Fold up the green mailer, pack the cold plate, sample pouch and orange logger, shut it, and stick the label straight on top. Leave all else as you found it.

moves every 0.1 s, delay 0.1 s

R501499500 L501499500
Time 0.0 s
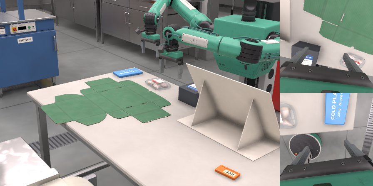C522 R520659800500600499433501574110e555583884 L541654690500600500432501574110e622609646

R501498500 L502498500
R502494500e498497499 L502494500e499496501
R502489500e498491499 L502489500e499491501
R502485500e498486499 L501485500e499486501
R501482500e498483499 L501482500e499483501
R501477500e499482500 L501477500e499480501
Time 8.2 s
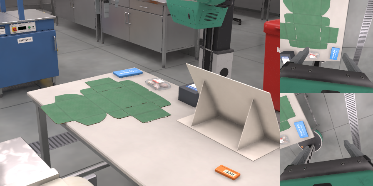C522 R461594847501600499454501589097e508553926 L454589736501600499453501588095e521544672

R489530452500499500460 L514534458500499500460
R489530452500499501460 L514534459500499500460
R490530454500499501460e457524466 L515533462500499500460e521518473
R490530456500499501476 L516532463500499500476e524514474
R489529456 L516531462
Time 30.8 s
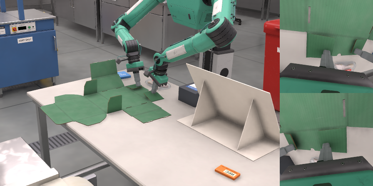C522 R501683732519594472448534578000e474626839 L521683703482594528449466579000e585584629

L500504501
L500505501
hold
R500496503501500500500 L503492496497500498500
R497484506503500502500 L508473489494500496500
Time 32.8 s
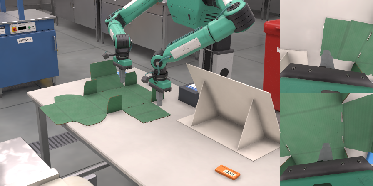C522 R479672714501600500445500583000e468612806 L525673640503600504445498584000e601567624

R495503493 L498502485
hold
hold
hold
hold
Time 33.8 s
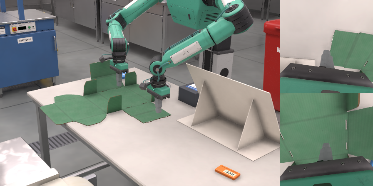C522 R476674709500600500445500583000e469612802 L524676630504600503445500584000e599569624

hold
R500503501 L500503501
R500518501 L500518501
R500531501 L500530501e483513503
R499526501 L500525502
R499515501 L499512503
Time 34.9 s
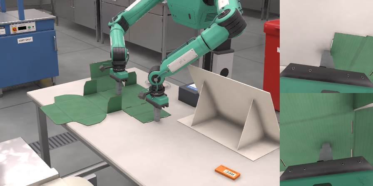C522 R475686709500600500445500583000e473615801 L523687632504600502445500584000e593574625

L497485506
L496479507
L494477510
L491474514504500502500
L488472519507500505500e506490498
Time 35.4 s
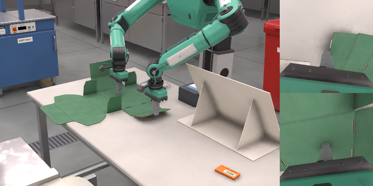C522 R475686709500600500445500583000e473615801 L521679634504600503445500584000e594571625

L484476524511500508500
L481483529514500509500
L480494532514499509500
L482504528511499507500
L491517516
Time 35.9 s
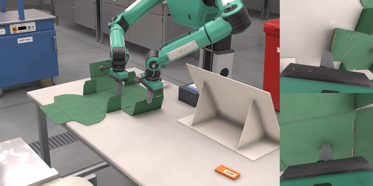C522 R475686709500600500445500583000e472616801 L513671647492597522446477581000e597569624

L499528503500500501500
L503533497496500498500e482512504
L503530496494501496500
L501520499494501496500
L500512503495500497500
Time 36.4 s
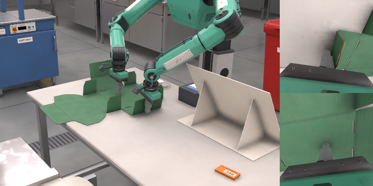C522 R475686709500600500445500583000e473615801 L512685647494598519446480582000e591575626

L496504507
L493499511
L493492511
L494483510499500499500
L494475511496501498500
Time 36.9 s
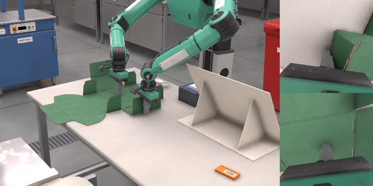C522 R475686709500600500445500583000e473615801 L511685650496599516445485582000e587576627

L491470515494501496500e486482500
L488469521493501495500
L485471525493501495500
L482477530496501497500
L480485533
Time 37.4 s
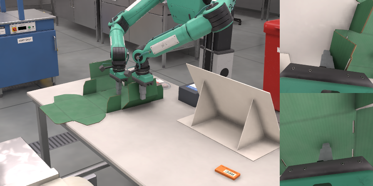C522 R475686709500600500445500583000e472615801 L506669657504600503445500584000e580568627

L479494534
L482500529501500500500e475503509
L498499506e494498502
L514496482e516494494
L523496468
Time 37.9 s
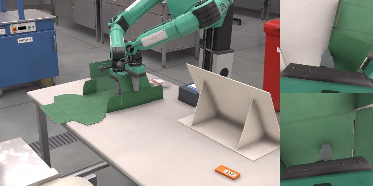C522 R475686709500600500445500583000e473615801 L500665667505600503445500584000e570566630

L526501466
L530507472
L533510482
L537509497499500500500
R501503500 L540506511499500501500e528498496
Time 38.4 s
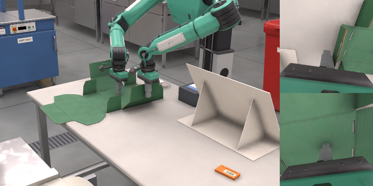C522 R475686709500600500445500583000e473615801 L515667653504600503445500584000e587566625

R501496500e502502499 L539501523499500501500
R503489498499500499500 L535496530499500501500
R507487490496500497500 L534493533499500501500
R512489481492500496500 L534492535499500502500
R517493475490500494500 L531492536500500502500
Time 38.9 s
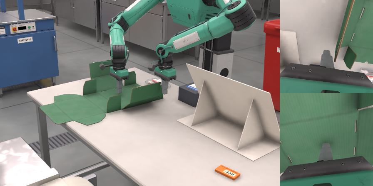C522 R477682705503600496445505583000e473615800 L535667666502600501445500584000e601565623

R518495473490500493500 L525493538502500503500e508500500
R517497473490500493500 L512493541505500504500e499502500
R518497473489500493500 L500493545508500506500e494506500
R517497474489500493500 L493493548510500507500e488509501
R515496476491500494500 L490492545511500506500e486508501
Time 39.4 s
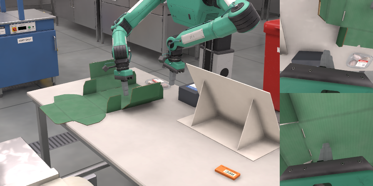C522 R486680691515596478447527580000e477618796 L542663687493599509446489583000e605567623

R511497486494500497500 L493495528507500504500e490505501
L498498511
hold
hold
R500499501
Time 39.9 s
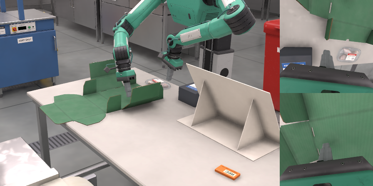C522 R490679685519594471448534578000e480620794 L540662697489598517447479582000e601569624

hold
R499505503 L499507502
R498513506 L498520504
R498517506 L497528505
R499514503 L496530503
R500509502 L494522499
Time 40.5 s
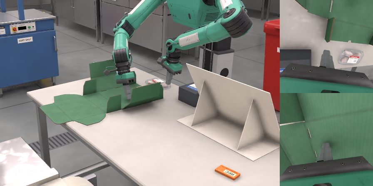C522 R489684686519594471448534578000e481621795 L539669697489598517447479582000e598573625

L490510495e490502501
L488497492e493493499
L487489492
L486485492
L484483490
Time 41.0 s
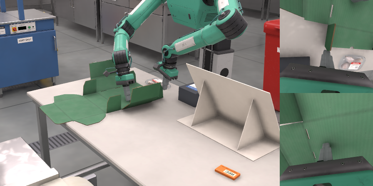C522 R489685686519594471448534578000e481621795 L534673695489598517447479582000e594574625

L480484487
L476486484
L472490482
L470495481e486493501
L470502480
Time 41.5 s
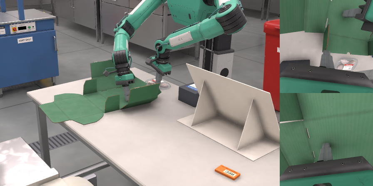C522 R488685686518594470448534578000e481621795 L524665688489598518447479582000e592569625

L471508480
L477512484
L485512489
L494510495
L500508499
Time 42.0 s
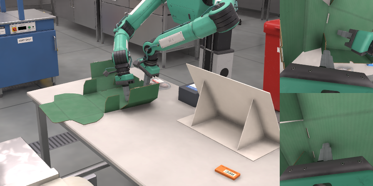C522 R488685686518594471448535578000e481622795 L510665679488598518447479582000e585568626

L506496503
L511479506e507489498
L500474500
L481483489
L467495480
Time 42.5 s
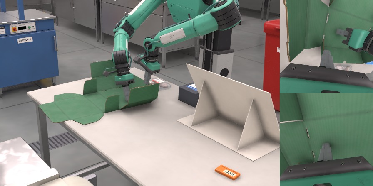C522 R488685686518594471448534578000e481621795 L510659679488598517447479582000e587565625

L459501475
L458503473e472502507
L458503473e469503509
L457502473e470506510
L458502473e471508511
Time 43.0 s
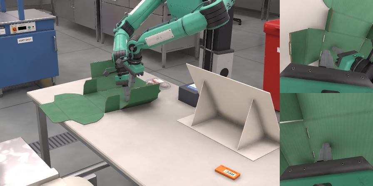C522 R488685686518594471448534578000e481621795 L490659666489598518447479582000e575566628

L459503473e469511513
L458503473e466512516
L461507475
L465511478
L478524486
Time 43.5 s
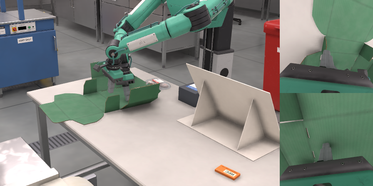C522 R488685686518594471448534578000e481621795 L467661652489598518447479582000e559571636

L491537495
L503534502
L510516507e503506500
L514497509e508493493
L516489511
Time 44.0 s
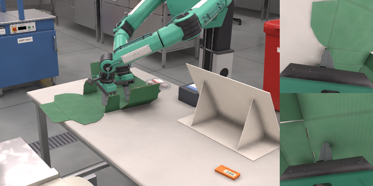C522 R488685686518594471448534578000e481621795 L463675649488598518447479582000e553580641

L518486513500500500500
L520487514499500501500
R499505501500500500500 L523487516497501503500
L526488517496501505500
L529492519495500507500e526486487
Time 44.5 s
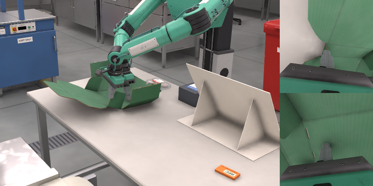C522 R489685687519594471448535578000e481622795 L470667654484598514447479582000e562572634

L530496520495500507500e525488489
L531501521496501505500e521494492
L530506521497501503500e518499494
L525509517499500502500e511503497
L516510511e505505499
